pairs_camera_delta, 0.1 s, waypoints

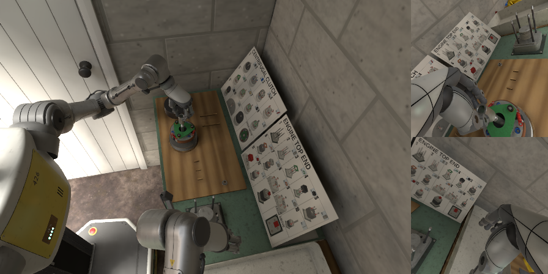R 14 282 695, -2 58 82, 100 -4 6, 104, tips 9 -10 133, 25 112 135, 7 113 135, -11 113 131. L -102 -90 1098, -3 57 82, -90 -37 23, 18, tips 15 -32 134, 26 -65 135, 6 -66 135, -11 -46 60. Base. Camera 1041, 2 -57 -82

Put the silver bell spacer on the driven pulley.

R: position x=+0 y=+0 z=+0 rotation rx=+0.1 ry=+0.0 rz=+0.0 | L: position x=+0 y=+6 z=+5 grip=-14 thumb thumb_x=+1 thumb_y=-12 thumb_z=-3 index index_x=-1 index_y=+5 index_z=-2 middle middle_x=+0 middle_y=+6 middle_z=-2 ring ring_x=+0 ring_y=+1 ring_z=+1 | base forward=+0 left=+0 turn_left=+0.0
